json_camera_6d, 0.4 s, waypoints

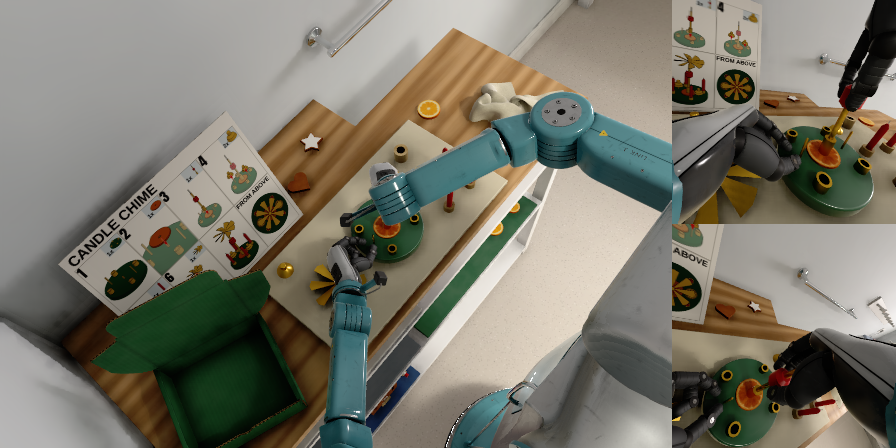R 94 -44 1186, 12 45 89, -8 -89 46, 24, tips 14 25 124, 25 64 125, 6 66 126. L 62 47 1256, 58 -32 75, 76 54 -35, 3, tips 20 -33 123, 18 -59 123, 6 -44 73. Base. Camera 2027, -12 -45 -88
{"right": {"position": [0.094, -0.044, 1.186], "rotation": [-0.990, 0.122, 0.067, -0.078, -0.886, 0.458], "gripper": 0.024, "thumb": [0.014, 0.025, 0.124], "index": [0.025, 0.064, 0.125], "middle": [0.006, 0.066, 0.126]}, "left": {"position": [0.062, 0.047, 1.256], "rotation": [0.294, -0.778, -0.555, 0.762, 0.541, -0.354], "gripper": 0.003, "thumb": [0.020, -0.033, 0.123], "index": [0.018, -0.059, 0.123], "middle": [0.006, -0.044, 0.073]}, "base": [0.000, 0.000, 0.000]}

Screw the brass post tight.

{"right": {"position": [0.093, -0.043, 1.188], "rotation": [-0.592, 0.746, -0.305, -0.797, -0.486, 0.359], "gripper": 0.031, "thumb": [0.015, 0.024, 0.124], "index": [0.024, 0.069, 0.125], "middle": [0.006, 0.071, 0.125]}, "left": {"position": [0.066, 0.061, 1.272], "rotation": [0.296, -0.799, -0.524, 0.761, 0.529, -0.376], "gripper": 0.013, "thumb": [0.015, -0.027, 0.124], "index": [0.015, -0.066, 0.125], "middle": [0.006, -0.044, 0.072]}, "base": [0.000, 0.000, 0.000]}
